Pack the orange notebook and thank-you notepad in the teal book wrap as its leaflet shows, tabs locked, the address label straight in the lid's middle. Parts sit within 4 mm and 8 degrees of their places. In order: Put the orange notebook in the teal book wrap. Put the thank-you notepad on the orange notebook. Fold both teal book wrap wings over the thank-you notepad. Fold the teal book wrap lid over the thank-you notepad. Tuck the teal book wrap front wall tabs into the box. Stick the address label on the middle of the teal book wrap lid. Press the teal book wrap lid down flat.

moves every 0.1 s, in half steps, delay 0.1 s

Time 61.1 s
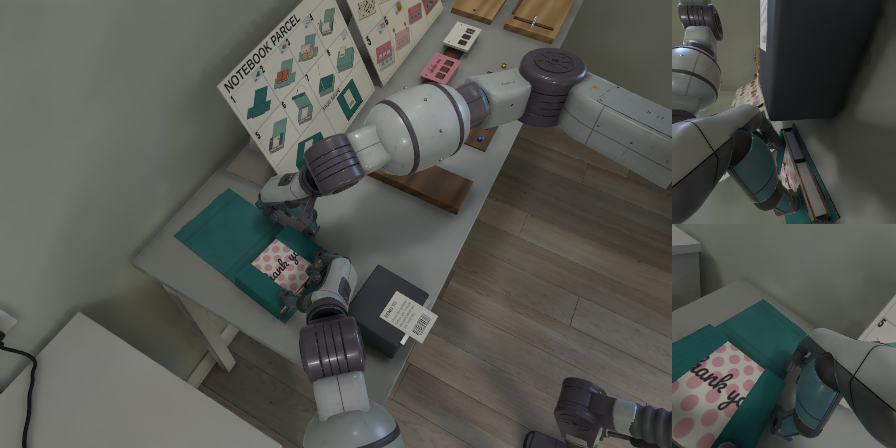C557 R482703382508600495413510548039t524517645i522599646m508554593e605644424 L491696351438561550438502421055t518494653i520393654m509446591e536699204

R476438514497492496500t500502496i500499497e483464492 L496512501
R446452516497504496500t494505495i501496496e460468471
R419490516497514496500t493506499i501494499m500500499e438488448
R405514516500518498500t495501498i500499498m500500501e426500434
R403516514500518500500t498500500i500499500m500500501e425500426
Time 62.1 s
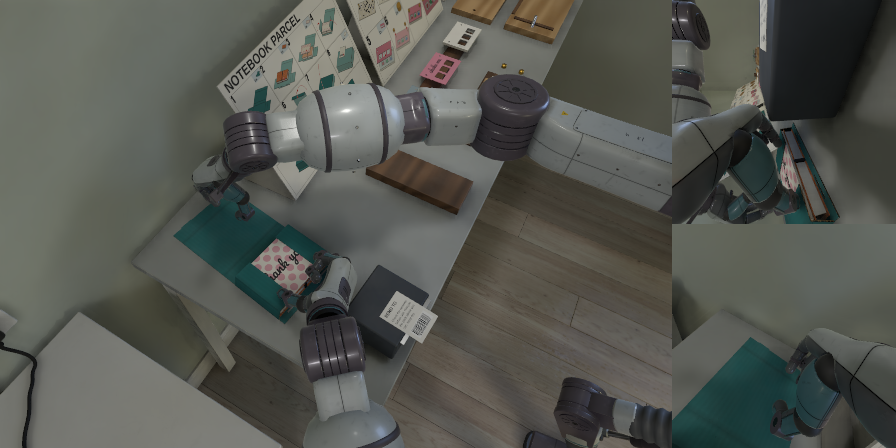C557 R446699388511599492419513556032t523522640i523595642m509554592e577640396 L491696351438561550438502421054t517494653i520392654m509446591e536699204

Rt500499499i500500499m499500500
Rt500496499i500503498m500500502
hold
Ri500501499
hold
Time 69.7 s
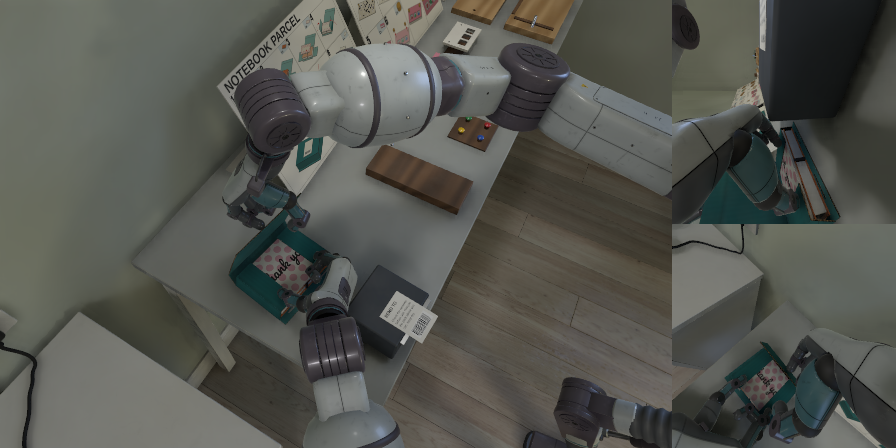C557 R483667356543589487415545526034t523520638i523595639m509554593e583628405 L491696351438561550438502421055t517493653i520391654m509446591e536699204

R543552464495486477500i500500501
R507558491495492480500
R476558516496498486500t500498504i499503505
R456550533t498495509i497507510
R447544540t499494512i498508514
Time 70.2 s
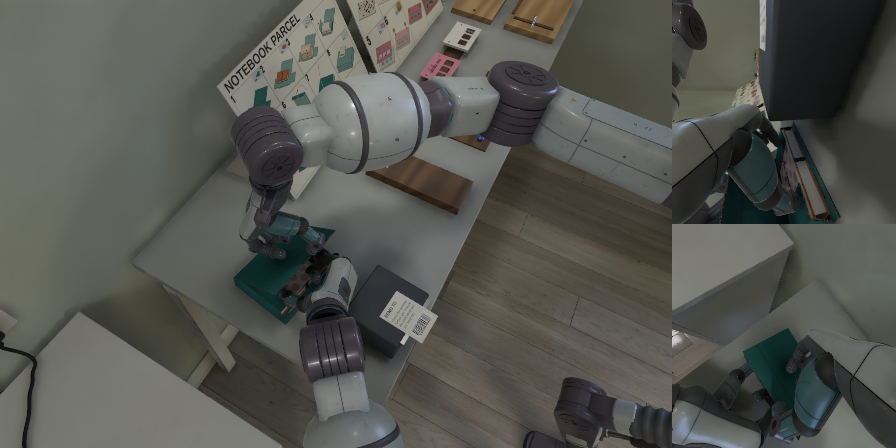C557 R487680352558581488421559517036t523519641i523597643m509554593e581635403 L491696351438561550438502421055t517493653i520391654m509446591e536699204

R442538545t499496510i499504511
R440538545t501498505i500502506e470496458
R443534540t502498502
R454528535i501505500
R475526520t500498500i500504499
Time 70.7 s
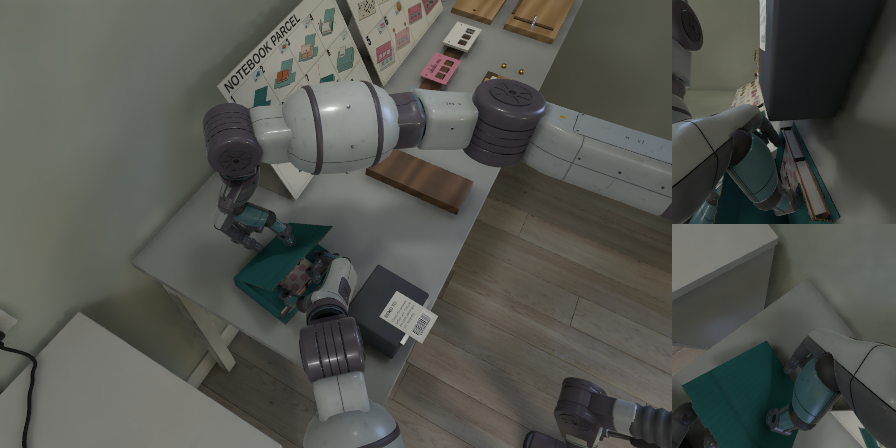C557 R473689363558580487421559517046t523512653i521603657m509554593e574636392 L491696351438561550438502421055t517493653i520391654m509446591e536699204

R491520507t500499500i500501498
R500514500t498500500
R504510497
Rt498501500
hold
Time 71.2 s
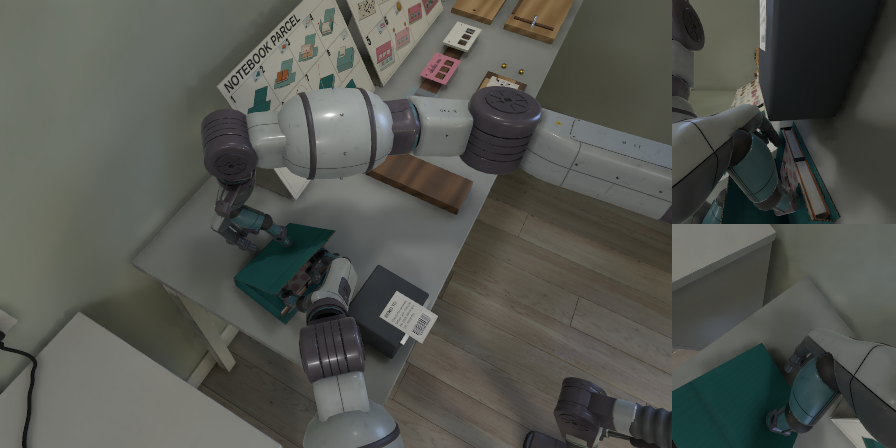C557 R471692364558581488421559517048t522511653i521604655m509554593e573638389 L491696351438561550438502421055t517493653i520391654m509446591e536699204

Rt499501500
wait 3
R498502502
R498500502
hold
hold
R502504498 L499492496495498497500
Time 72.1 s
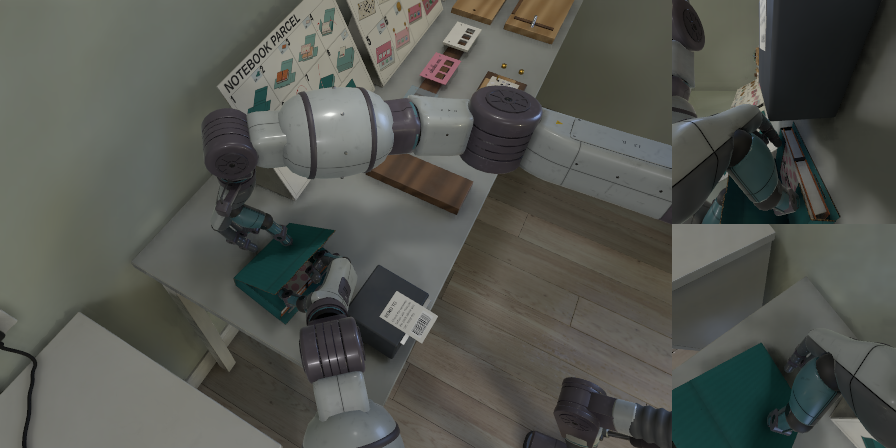C557 R471692365557581488421559517047t521512653i521604655m509554593e573638390 L491696351438561550438502421055t517493653i520391654m509446591e536699204

R501504496 L503476490491498493500
R501504496t501500500 L517470479488498488500
L534474471487500482500i501499500m500500502
R502500498 L542478468482500476500i500499500
R502500500501500506500 L540478468480500471500
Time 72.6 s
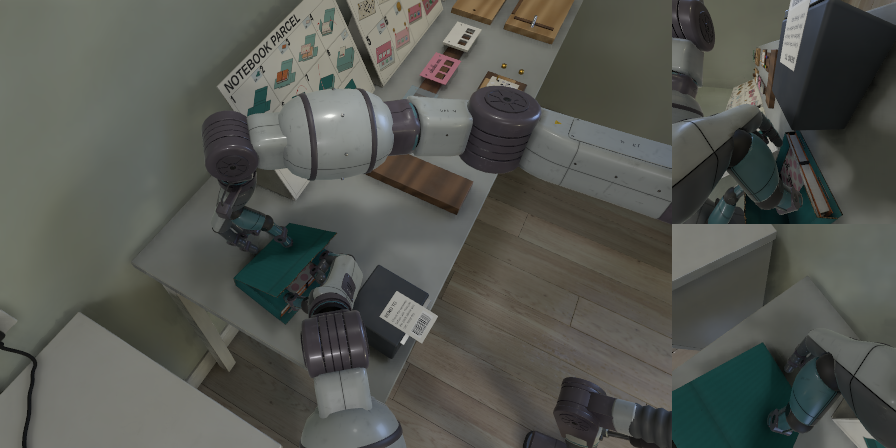C557 R472693364558581488421559517047t520512653i521604655m509554593e573638390 L496691347443570544439501421054t521493653i521392654m509446592e533694203

R508506499503500518500t502500500 L533476475477500469500
R514510500506500529500 L522478485478500471500
R518510499507500535500 L508482497480500475500
R518510495507500537500e559514574 L495490505485500480500
R515510494505500532500 L485502510
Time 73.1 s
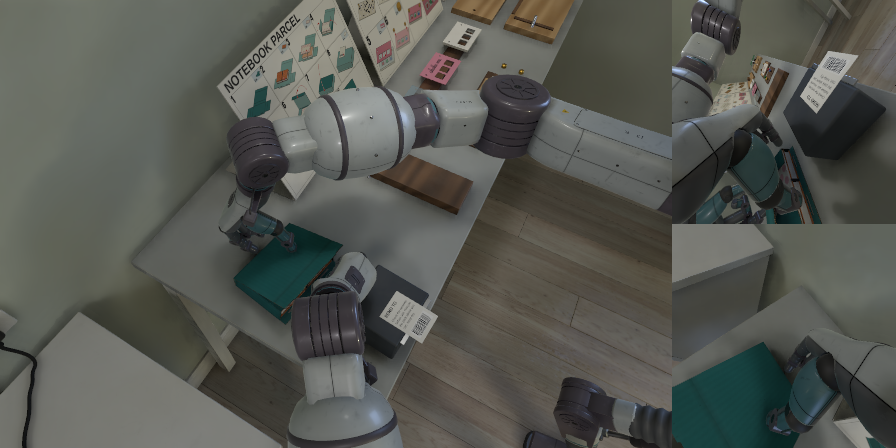C557 R473694364541591492411542519047t522512653i521604655m509554593e582641403 L504687340463588529440501420054t522493653i521391654m509446593e527686208

R513510494503500524500t499500501 L480516515497500496500
R509506495502500514500 L482528513
L487534508
L494534503
R500500500t500500499 L498532502
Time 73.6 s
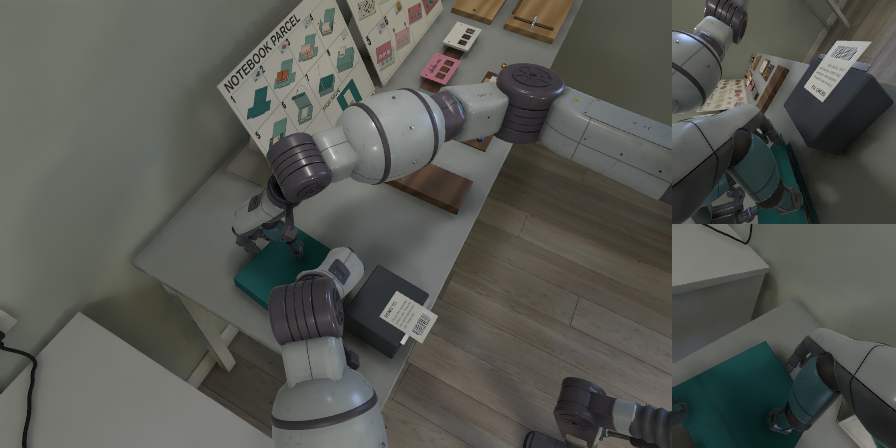C557 R476696362524597495405524520047t522512654i521604655m509554593e591644412 L500691343467591526440501420054t522493653i521391654m509446593e526687212

R502500500 L500532502
R502500500 L498532502
R500500500500500498500 L496528503t501500500
R500500498499500496500 L496522503
Ri500499499 L493514505
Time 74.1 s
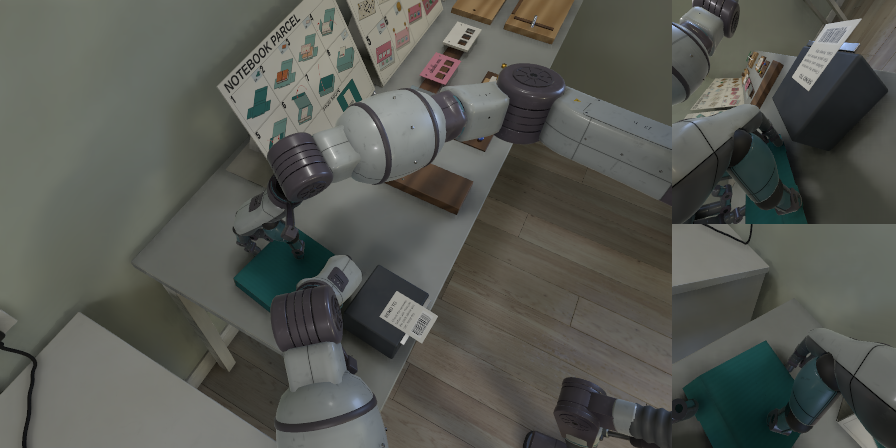C557 R476696362524597495405525520047t522512653i521605655m509554593e591644412 L499698344467591526440501420055t520493653i521391654m509446593e528690212

R498500500500500498500 L489504508
L487498510t501500500
Ri501496500 L487496510
R502500498 L485494510t499499500
Ri501493501 L485494508
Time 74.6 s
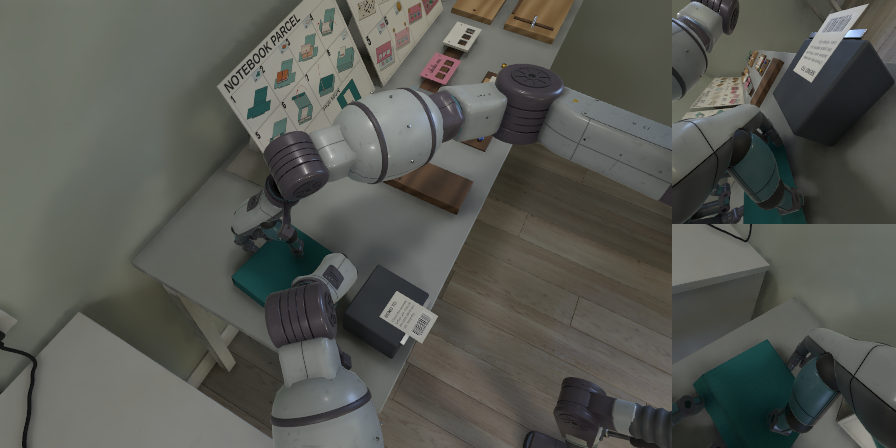C557 R476696363526596495406526520049t522512653i521609654m509554593e590644412 L497699345467591526439501420055t523494653i522391654m509446593e527690214

R504504497501500506500i501492501 L489498506
R506506497502500514500i502490501 L494502503t497500500
R508508497503500518500i502489500 L498506502t496500500i499501501
R508508497502498516500i502488500 L500508500
R506506497501498510500 Lt495500500i499501500
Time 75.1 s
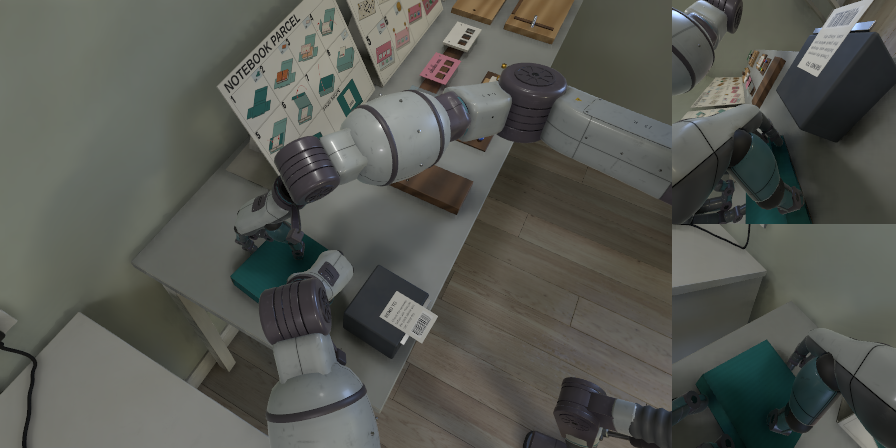C557 R476697363517598496404518521049t522512653i521609654m509554593e594645415 L496699346467591526439501421055t523493653i522391655m509446593e527689215

Rt500501500i501492501
Rt500505500m500500498
Rt500508500i501490500m500499496
Rt500511500i501485500 Li500502500
R498504500499498492500t500516499i502480499m500500496 L500506498
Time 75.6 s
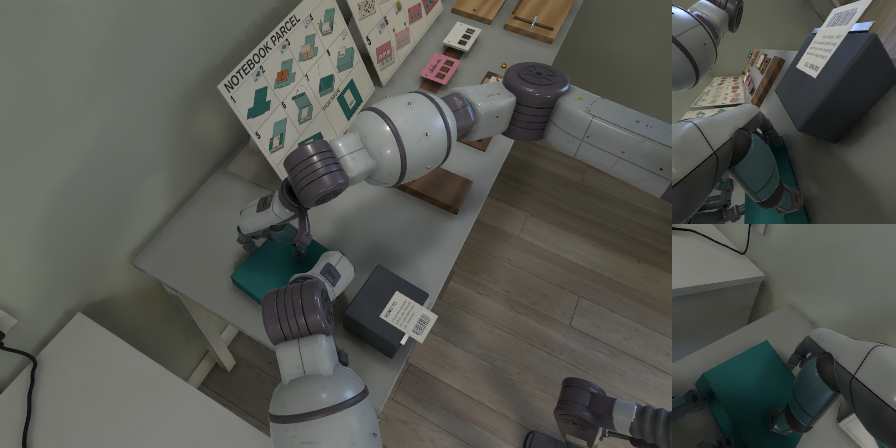C557 R476697363514599497403514521049t522513653i521609655m509554591e595646416 L496699346467591526440501420055t522493653i521390655m509446593e527690215

R492500501497500482500m500500496 L503506495t497499500
R492498501495500480500i502483499m500500496 L505506493
R495496497495498482500t500486501i501502500m500500506 L503506495
R500496498498498488500
Ri501505501 L496500501
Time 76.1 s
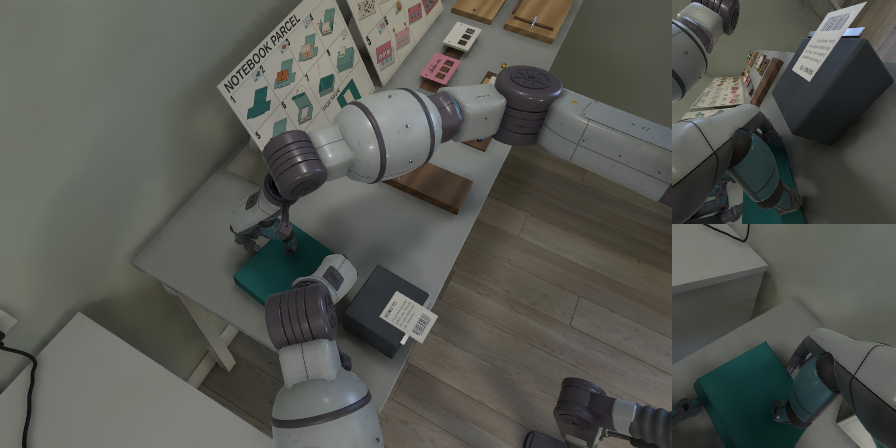C557 R475696363527596494406528521033t522524653i521601654m509553587e590644411 L498700345467591526440501420054t520493653i521391655m509446593e528690213

Lt500500499
Li500499500
Ri501498500 L500500500
Ri501497500 Lt501500500
R500500500i500497500 Li500499500
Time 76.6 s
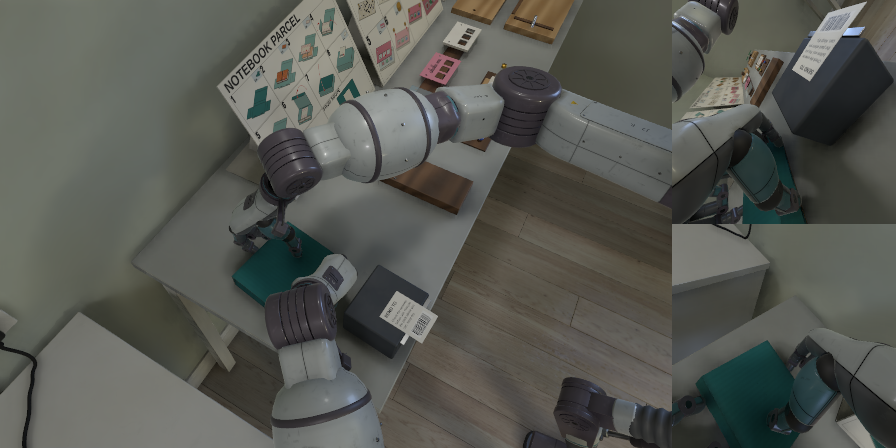C557 R475696363529596494407530520048t522512653i522607655m509554593e589644410 L498700345467591526440501420054t520493653i521392655m509446593e528690213

Ri500497500 Lt501500501
Ri500496500 L498502500
hold
L498502502i500498500
Ri501496500 L498504502498500502500
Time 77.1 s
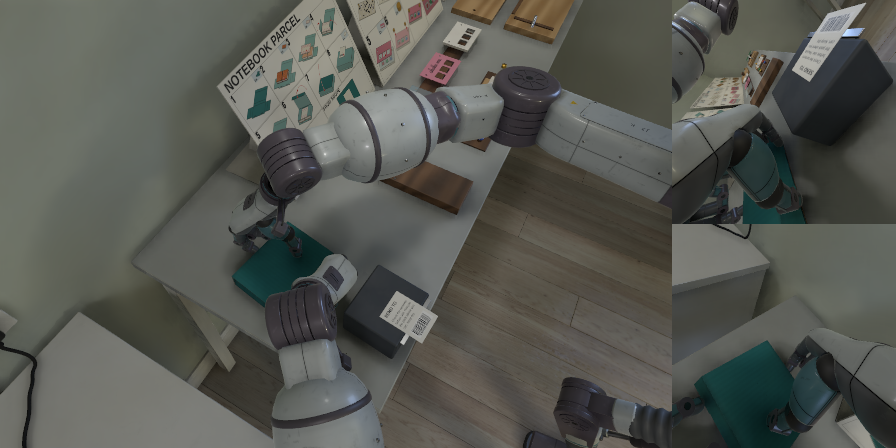C557 R475696363529596494407530520048t522511653i521606655m509554593e589644410 L498699345467591526440501420054t521493653i522392655m509446593e528690213

R500500498i501495500 L496502503
L496498503498500500500
L495494505
Ri501495500 L495492505i499499500
R502498500 L495492505
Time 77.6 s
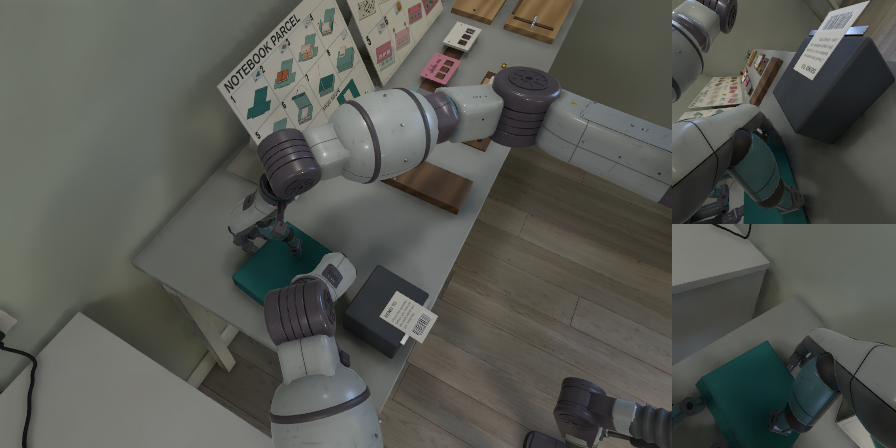C557 R475696363529596494407530520048t522511653i521606655m509554593e589644410 L497699346467591525439500421055t523493654i522390655m509446593e527689214

Ri500494500 L494494503
Ri500493500 L496496503
Lt498501499i498501499
hold
Ri501492500 Lt497501499
